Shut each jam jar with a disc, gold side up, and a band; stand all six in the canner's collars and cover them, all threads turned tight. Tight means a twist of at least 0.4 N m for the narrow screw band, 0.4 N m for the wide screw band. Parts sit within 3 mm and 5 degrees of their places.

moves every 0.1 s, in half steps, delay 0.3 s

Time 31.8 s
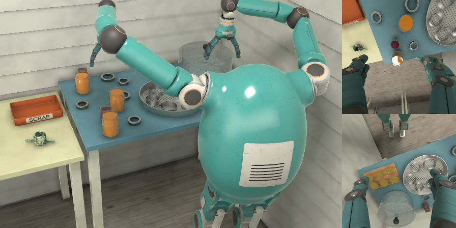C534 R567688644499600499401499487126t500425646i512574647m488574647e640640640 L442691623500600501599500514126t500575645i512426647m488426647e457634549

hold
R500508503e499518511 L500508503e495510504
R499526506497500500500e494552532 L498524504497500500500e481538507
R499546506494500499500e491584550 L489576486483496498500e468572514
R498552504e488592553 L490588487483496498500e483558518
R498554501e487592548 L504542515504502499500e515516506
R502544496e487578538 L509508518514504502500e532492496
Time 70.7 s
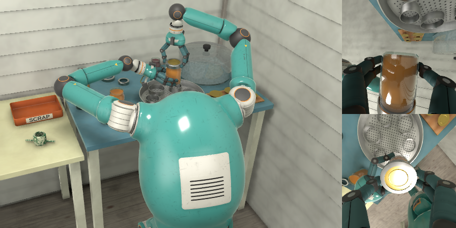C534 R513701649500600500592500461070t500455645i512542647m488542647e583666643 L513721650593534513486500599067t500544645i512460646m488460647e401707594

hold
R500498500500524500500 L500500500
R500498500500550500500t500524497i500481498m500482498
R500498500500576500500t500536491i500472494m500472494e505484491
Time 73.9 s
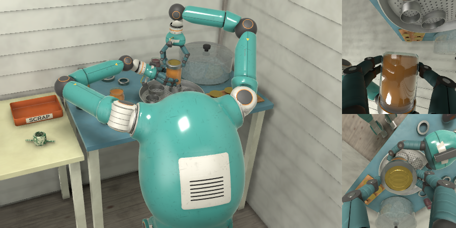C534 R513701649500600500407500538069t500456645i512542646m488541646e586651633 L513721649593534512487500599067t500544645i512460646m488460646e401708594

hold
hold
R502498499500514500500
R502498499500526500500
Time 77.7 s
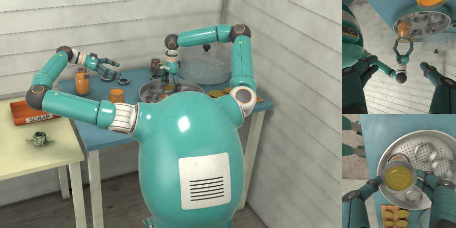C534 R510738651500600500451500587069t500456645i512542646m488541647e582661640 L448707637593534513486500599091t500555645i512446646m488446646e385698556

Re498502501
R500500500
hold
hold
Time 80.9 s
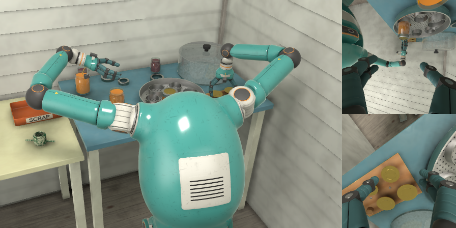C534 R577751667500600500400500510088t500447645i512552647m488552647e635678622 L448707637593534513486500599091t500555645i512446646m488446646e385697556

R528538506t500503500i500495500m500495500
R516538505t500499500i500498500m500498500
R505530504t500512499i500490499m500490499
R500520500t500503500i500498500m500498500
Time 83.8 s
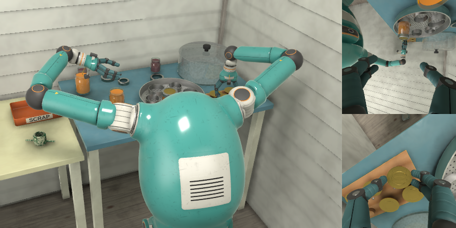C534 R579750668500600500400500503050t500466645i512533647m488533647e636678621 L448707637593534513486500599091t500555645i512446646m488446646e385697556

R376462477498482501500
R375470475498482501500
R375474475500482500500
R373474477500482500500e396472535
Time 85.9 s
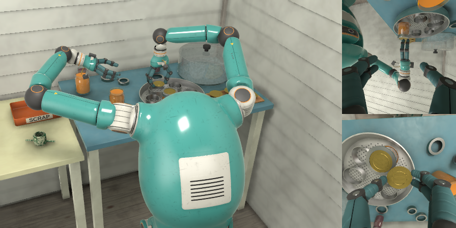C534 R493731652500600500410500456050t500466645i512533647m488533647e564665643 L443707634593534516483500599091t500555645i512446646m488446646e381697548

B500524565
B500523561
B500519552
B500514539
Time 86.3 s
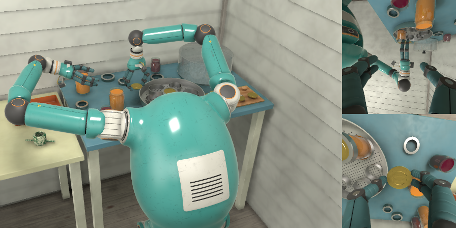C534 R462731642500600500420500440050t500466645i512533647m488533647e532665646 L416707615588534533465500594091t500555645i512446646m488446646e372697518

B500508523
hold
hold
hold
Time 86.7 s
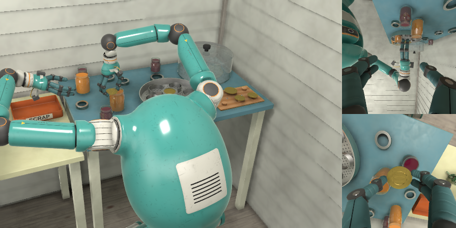C534 R440731629500600500429500429050t500466645i512533647m488533647e512665644 L398707596582534545452500588091t500555645i512446646m488446646e369697497

hold
hold
hold
hold
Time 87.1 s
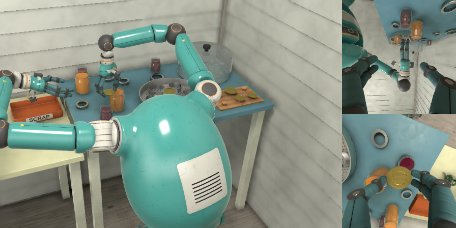C534 R440731629500600500430500429050t500466645i512533647m488533647e512665644 L399707596582534545452500588091t500555645i512446646m488446646e369697497

R497512492
R492526486
R488542479
R486550475
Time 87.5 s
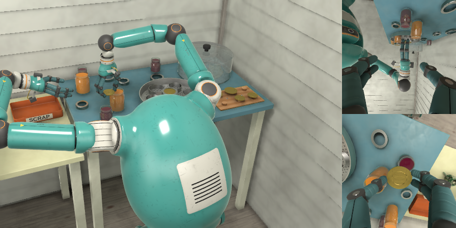C534 R439731629500600500430500429050t500466645i512533647m488533647e512665644 L399707596582534545452500588091t500555645i512446646m488446646e369697497

R490550480
R494544489e487514500
R499534496e493508501
R500524500
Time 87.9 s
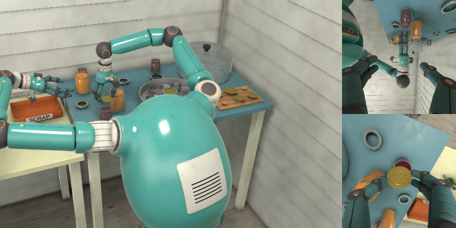C534 R437740624500600500430500429050t500466645i512533647m488533647e507669644 L399707595582534545452500587091t500555645i512446646m488446646e369697497

R500516500
R500512500
hold
hold
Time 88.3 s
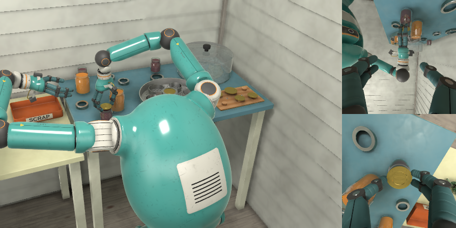C534 R436747623500600500430500429050t500466645i512533647m488533647e506671644 L399707595582534545452500588091t500555645i512446646m488446646e369697497

hold
Rt500501500i500499500
R500498500t500499500i500499500m500499500
Rt500498500i500502500m500502500
R501494502t500497500i500503500m500503500
R501480502t500496500i500505500m500505500
R504466499500496500500t500492500i500508500m500508500
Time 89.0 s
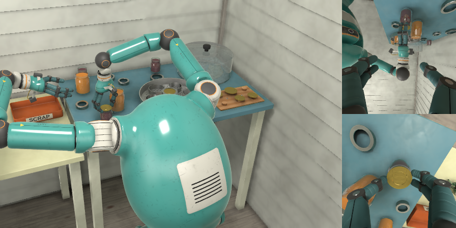C534 R436748623500600500430500429051t500465646i512533647m488533647e506672644 L399707595582534545452500587091t500555645i512446646m488446646e369697497

R524460502500480500500t500490500i500509500m500510500
R550466502500462500500t500493500
R579500504500444500500t500496500m500504500e568494529
R595534505499432498500e575510535
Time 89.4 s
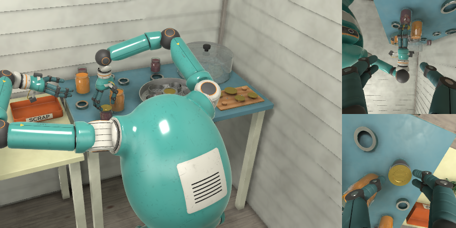C534 R437743623500600500432500427063t500459646i512540647m488539647e509669645 L398707595582534545452500588091t500555645i512446646m488446646e369697497

R582552505499426498500e564524534
R558554503500428500500
R534548501502442499500
R514536502500460497500
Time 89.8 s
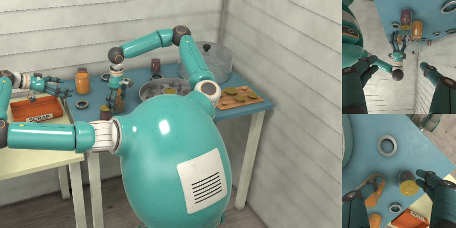C534 R455745624500600500471500404073t500454646i512545647m488545647e524671651 L399707595582534545452500587091t500555645i512446646m488446646e369697497

R503518500499480498500
hold
R500500500
hold
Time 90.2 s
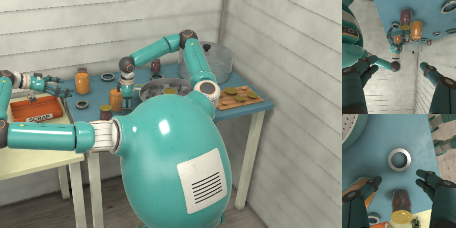C534 R461754624500600500509500400074t500454646i512545647m488545647e527676654 L399707595582534545452500587091t500555645i512446646m488446646e369697497

R503502500
R516508501
R528516501
R534528501
R531536501
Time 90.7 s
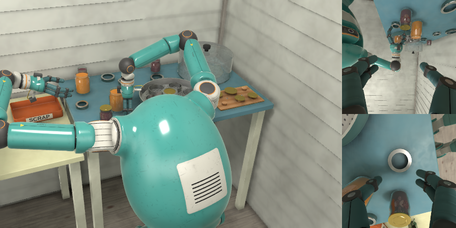C534 R462755624500600500510500400074t500454646i512545647m488545647e528676655 L398707595582534545452500587091t500555645i512446646m488446646e369697497

R518536501
R504528499e497508502
R500520500
R500512500
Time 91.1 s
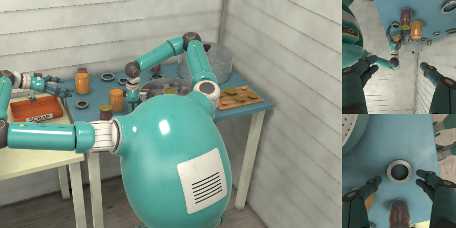C534 R469761624500600500509500400074t500454646i512545647m488545647e532680657 L399707595582534545452500587091t500555645i512446646m488446646e369697497

R500506500
hold
hold
Rt500504500i500496500m500496500
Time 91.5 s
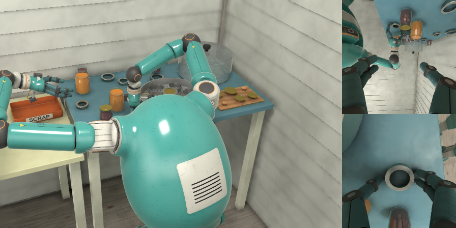C534 R469765624500600500510500400074t500454646i512545647m488545647e531681657 L399707595582534545452500587091t500555645i512446646m488446646e369697497

Rt500512500i500488500m500488500
Rt500512500i500488500m500488500
Rt500501500i500499500m500499500
Rt500504499i500498499m500498499
Rt500510498i500494499m500494499
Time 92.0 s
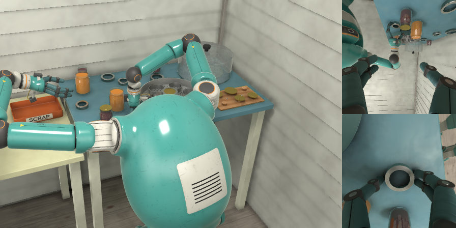C534 R469765624500600500510500400058t500462646i512537647m488537647e531681657 L399707595582534545452500587091t500555645i512446646m488446646e369697497

Rt500514498i500490499m500490499
Rt500512498i500490499
Rt500513497i500488498m500488498
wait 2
R502484499t500514498
R502464499500498500500
R500440500500488500500
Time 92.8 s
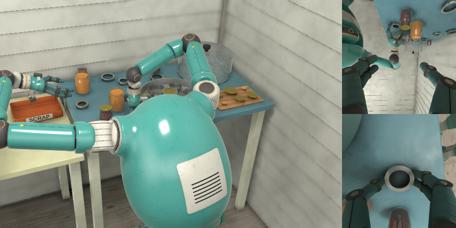C534 R469765624500600500510500400055t500463645i512536646m488536646e531681657 L399707595582534545452500587091t500555645i512446646m488446646e369697497

R494420499500478500500
R476404496500470500500e497456482
R454402493502464499500e472456476
R420424488502462499500e434472473
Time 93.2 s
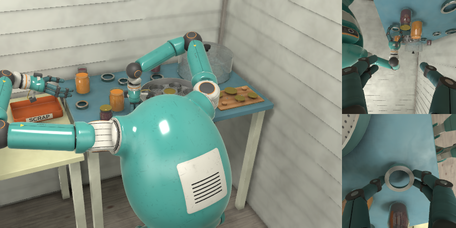C534 R469755624500600500516500401055t500463645i512536646m488536646e534675655 L399707595582534545452500588091t500555645i512446646m488446646e369697497

R398450486500460500500e410492471
R401470486500460500500e411500470
R420484488500464500500
R445498492501472502500
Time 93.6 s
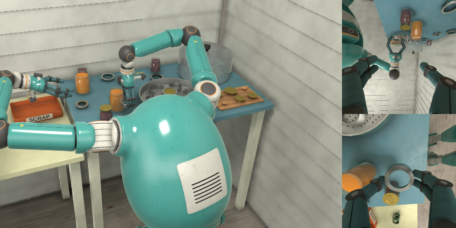C534 R455737622500600500542500409055t500463645i512536646m488536646e521669650 L399707595582534545452500588091t500555645i512446646m488446646e369697497

R466512496501480502500
R484512499500490500500
hold
hold
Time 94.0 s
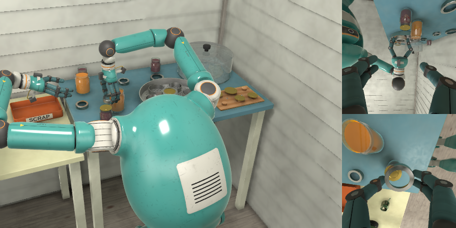C534 R440734620500600500563500422055t500463645i512536646m488536646e509672646 L399707595582534545452500588091t500555645i512446646m488446646e369697497

hold
hold
R494514505
R487528510
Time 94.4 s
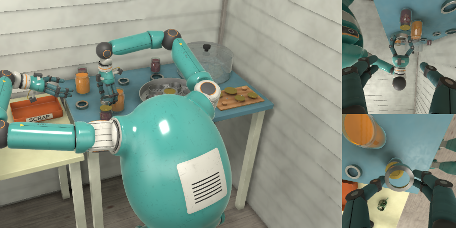C534 R439735620501600500565500424055t500463645i512536646m488536646e508672646 L399707595582534545452500588091t500555645i512446646m488446646e369697497

R486540511
R489544509
R494538505e494514502
R498526501
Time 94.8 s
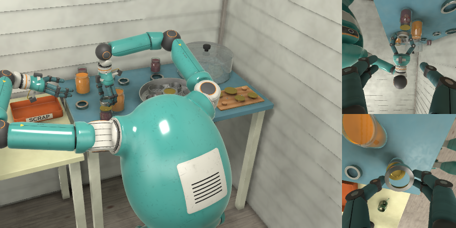C534 R437739621500600500565500424055t500463645i512536646m488536646e507675646 L399707595582534545452500587091t500555645i512446646m488446646e369697497

R500516500501500502500
R500512500
hold
hold
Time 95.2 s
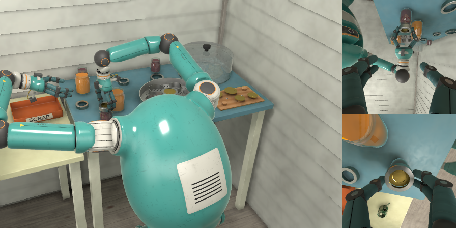C534 R436747622500600500565500424055t500463645i512536646m488536646e505678647 L399707595582534545452500587091t500555645i512446646m488446646e369697497

R500508500500508500500t500518496i500486498m500487498
R500512500500516500500t500529491i500477495m500478495
R500514500500528500500t500536487i500472493m500472493
R503516500500542500500i500471493
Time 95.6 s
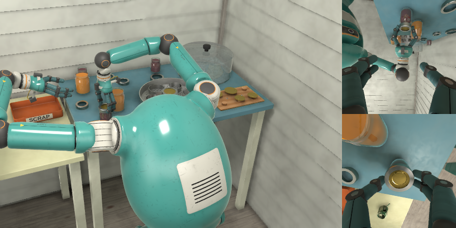C534 R436748622500600501564501423055t500463645i512536646m488535646e505678647 L399707595582534545452500587091t500555645i512446646m488446646e369697497

R503516500500568500500t500536487m500471493e500492497
R503516500500590500500e497486492
R502516499500600500500e497488492
R502516499500604500500e497488492
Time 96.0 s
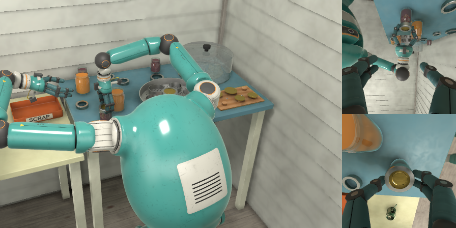C534 R436748623499600500542501409054t500464645i512535646m488535646e506677646 L399707595582534545452500588091t500555645i512446646m488446646e369697497

R503516500500604500500e495486491
R502516499500604500500e495486491
R502516499499604498500e494486489
R503516500499604498500e493484488
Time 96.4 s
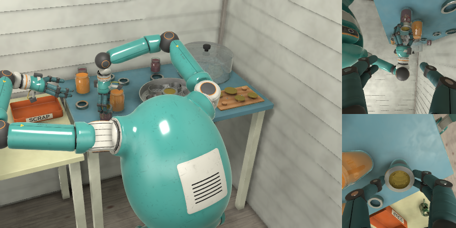C534 R436748623499600500468500405054t500464645i512535646m488535646e506673645 L399707595582534545452500588091t500555645i512446646m488446646e369697497

R503516500500602500500e494486489
R500516500500602500500e492484486
R500516500500604500500e493482485
R500516500500604500500e495484486
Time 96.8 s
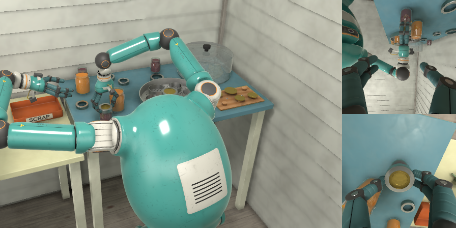C534 R436748622500600500411500455054t500465645i512535646m488535646e505669642 L399707595582534545452500587091t500555645i512446646m488446646e369697497

R501516502499604498500e489484483
R501516502499604498500e491482482
R501516502500600500500e491482482
R501516502500594500500e491484482
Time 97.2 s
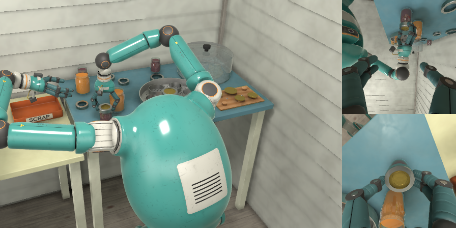C534 R436749622500600500405500530053t500465645i512535646m488535646e504664639 L399707595582534545452500588091t500555645i512446646m488446646e369697497

R501516502500576500500e489488483
R501516502500556500500
R501516502500530500500
hold
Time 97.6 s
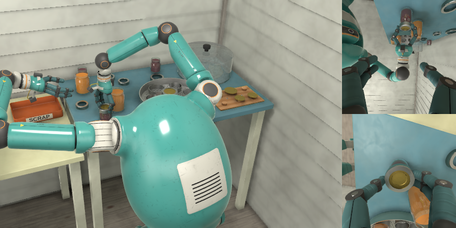C534 R436749622500600500448500585053t500465645i512536646m488535646e503659635 L399707595582534545452500587091t500555645i512446646m488446646e369697497

R502516503500502497500
R502516503500502497500
hold
R501512502 Lt500494500i500505500m500505500
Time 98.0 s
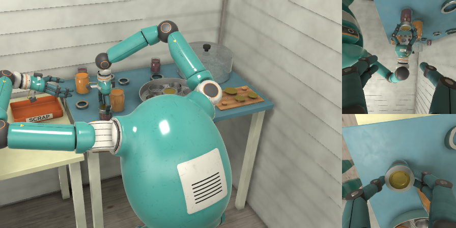C534 R436749622499600500465500594053t500465645i512536646m488535646e503658634 L399707595582534545452500588091t500555645i512446646m488446646e369697497

R501500502500498500500 Li500506500
R502482503500492500500 Lm500505500
R504468502500466500500 Li500504500m500504500
R506458501500436500500e520494510
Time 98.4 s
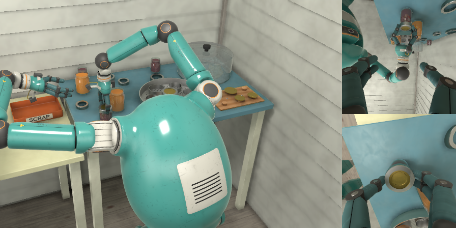C534 R436749622500600500465500594054t500465645i512536646m488535646e503658634 L399707595582534545452500587086t500552645i512449646m488449646e369697497

R510460503502412499500e521500514 Lt500498500
R511458504502396499500e522506518 Lt500497500i500504500m500504500
R514462505500390497500e522510521 Lt500499500i500500501m500501500
R516462505499390498500e522510521 Li500499500
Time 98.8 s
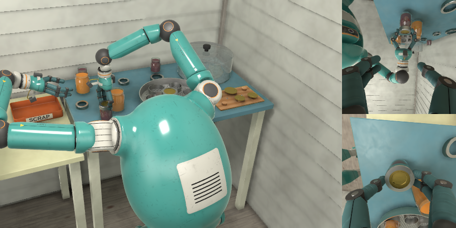C534 R437742623500600500435500576054t500465645i512536646m488536646e507658636 L399707595582534545452500588079t500549645i512453646m488453646e369697497

R516462505499390498500e522508518 Li500499500m500499500
R518464507500392500500e522510518
R518464507500392500500e521510517
R518466507500390497500e519510515 L503500500
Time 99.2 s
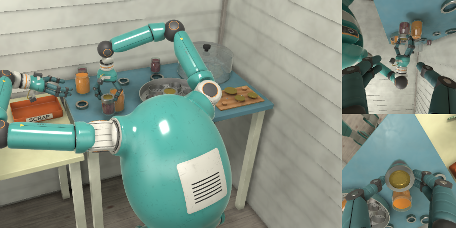C534 R440733624500600500400500504054t500465645i512536646m488536646e512660641 L399707595582534545452500587076t500548645i512454647m488455646e369697497

R519466505500390497500e515510513 L515504509
R519464505500390500500e519510515 L530508520
R521466507500390500500e518510514 L553514532
R519466508502390499500e516508511 L573518545
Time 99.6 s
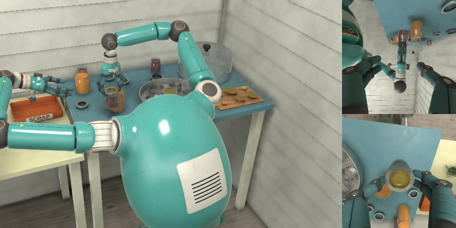C534 R444725625500600500430500429054t500465645i512536646m488536646e517662644 L399707596582534545452500587076t500548645i512454647m488454646e369697497

R518466507500392497500e513510510 L588524555
R518464507499390498500e513508510 L600526564
R521464507499390498500e513510510 L607528566500498500500
R521466507500396500500e512508509 L607528566
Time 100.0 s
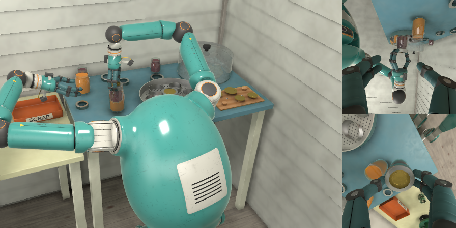C534 R449718627500600501505501400054t500465645i512536646m488536646e521664647 L412711604582534545452500588076t500548645i512454647m488454646e367701505

R518468507500420500500e511502504 L602526563
R516470505502446499500e511496501 L595524558
R510484503502472499500 L574520547
R503494500 L553514532
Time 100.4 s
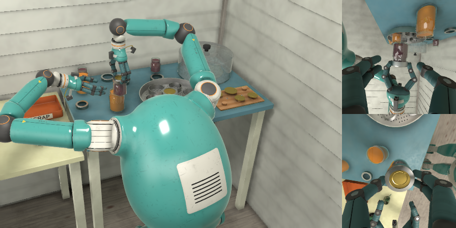C534 R453710628499600500574500433054t500465645i512536646m488536646e524666649 L436717618582534545452500588076t500548645i512454647m488454646e367707523

L534510521
L521506514
L511504507
hold
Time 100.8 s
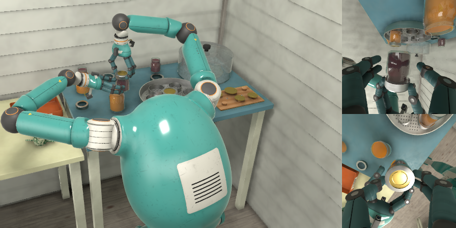C534 R455707629500600500585500448054t500465645i512536646m488536646e524665649 L451720628582534545451501587076t500548645i512454647m488454646e369708535

hold
L500500500
Lt500496500i500504500m500504500
L501500502t500488500i500512500m500512500
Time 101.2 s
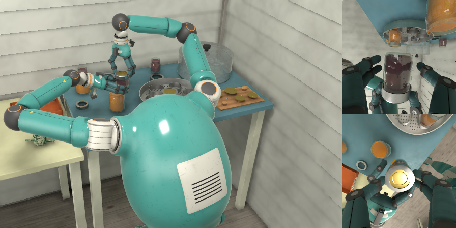C534 R455707629500600500585500447054t500465645i512536646m488536646e524665649 L453721629582534546451500587076t500548645i512454647m488454646e369708537

L504502502i500512500m500512500
Lt500488500i500512500m500512500
Lt500499500i500501500m500501500
Lt500488498i500509499m500509499
Lt500474493i500519496m500519496
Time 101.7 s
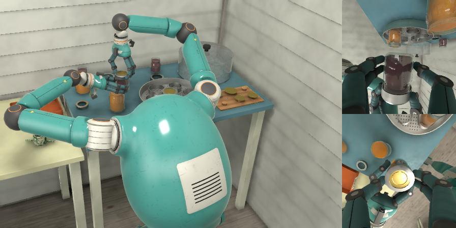C534 R455707629500600501585500447054t500465645i512536646m488535647e524665649 L454721629582534546451500587056t500538646i512464647m488464647e370708537

Lt500465487i500527492m500528492
hold
Lt500464487i500530492m500530492
Lt500465487
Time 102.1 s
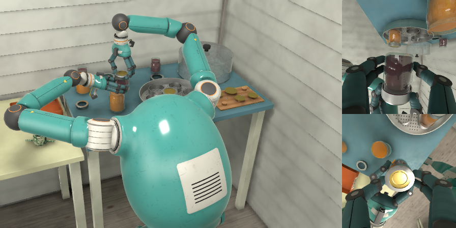C534 R455707629500600501585500448054t500465645i512536646m488535647e524665649 L454721629582534546451500587053t500535645i512464647m488465646e370708537

R500500500500504500500
R500500500500524500500
R501498502498548501500
R501498502498574501500e507484492
R501500502500594500500
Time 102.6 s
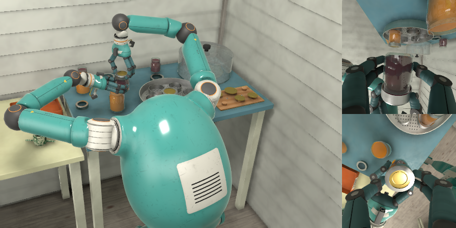C534 R455707629500600501581500441054t500465645i512536646m488535647e524665649 L454721629582534546451501587053t500535645i512464646m488465646e370708537

R500500500500604500500e507480489
R501498502500606500500
R501500502498606501500e510476487
R501500502498606501500
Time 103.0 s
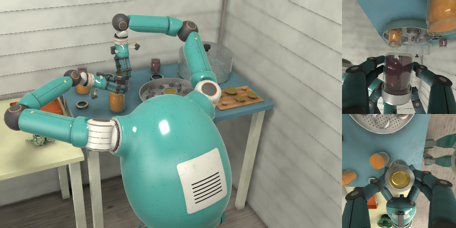C534 R455707629500600500528500404054t500465645i512536646m488536647e526661647 L454721629582534546451501587053t500535645i512464646m488465646e370708537

R502500499500606500500e506476485
R502500499500606500500
R502500499500606500500
R501500502500606500500
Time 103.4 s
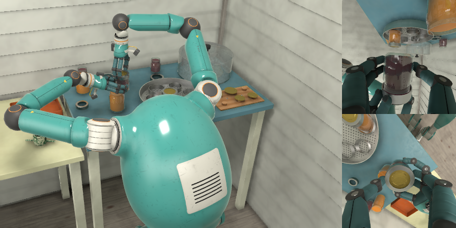C534 R455707629500600500450500413054t500465645i512536646m488536647e528656644 L454721629582534546451501587053t500535645i512465646m488465646e370708537

R503500500500606500500t500535488i500470491m500470491
R502500499501606502500e502502503
R502500499501606502500
R500500500500606500500e500504503
